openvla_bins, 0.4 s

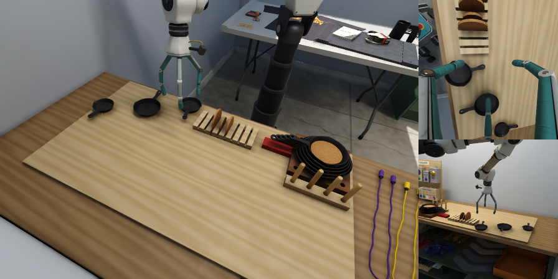R -102 -155 771, -4 82 57, -82 30 -49, 130, tips 0 -72 200, 62 36 200, -62 36 199. Base. Camera 596, 6 -68 -73

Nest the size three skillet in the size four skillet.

59 114 152 148 161 159 190 128 128 128 128 128 128 128 128 128 128 128 128
